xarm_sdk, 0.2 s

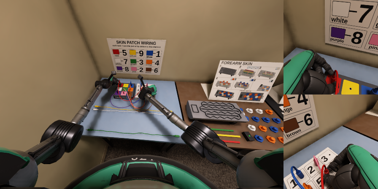R 613 -46 57, 56 29 -77, 43 -90 -2, 0, tips 15 36 125, 17 55 127, 6 45 63, -11 43 56, -22 42 51. L 679 192 67, 35 -52 -78, -86 -51 -5, 8, tips 16 -31 124, 16 -63 125, 7 -44 71, -10 -41 62, -22 -40 55. Base. Head 0 49. Camera 86 0 619, 64 0 -77, 0 -100 0
right.set_servo_cartesian([612.7, -46.1, 56.6, -178.3, -39.3, 24.5])
right.set_gripper_position(0)
right.move_thumb(15.5, 35.6, 124.8)
right.move_index(16.7, 55.4, 126.6)
right.move_middle(6.5, 45.2, 63.0)
right.move_ring(-10.5, 43.5, 55.6)
right.move_little(-22.3, 41.8, 50.6)
left.set_servo_cartesian([678.6, 191.5, 67.2, -176.5, -39.0, -61.7])
left.set_gripper_position(73)
left.move_thumb(16.2, -30.5, 124.0)
left.move_index(15.7, -63.2, 125.5)
left.move_middle(6.6, -44.5, 70.8)
left.move_ring(-10.3, -40.8, 62.3)
left.move_little(-22.1, -39.8, 54.9)
base.move(0.0, 0.0, 0.0)
head.move(0.1, 48.6)

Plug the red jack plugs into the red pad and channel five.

right.set_servo_cartesian([612.0, -46.6, 44.8, -178.0, -38.6, 24.4])
right.set_gripper_position(4)
right.move_thumb(17.2, 61.2, 114.7)
right.move_index(20.9, 29.1, 114.6)
right.move_middle(6.5, 45.3, 63.0)
right.move_ring(-10.7, 43.7, 55.3)
right.move_little(-22.0, 41.8, 50.6)
left.set_servo_cartesian([682.1, 192.6, 64.3, -176.7, -38.9, -61.6])
left.set_gripper_position(69)
left.move_thumb(16.0, -30.7, 124.0)
left.move_index(15.7, -63.0, 125.4)
left.move_middle(6.6, -44.5, 72.5)
left.move_ring(-10.3, -40.4, 64.6)
left.move_little(-21.1, -38.9, 59.1)
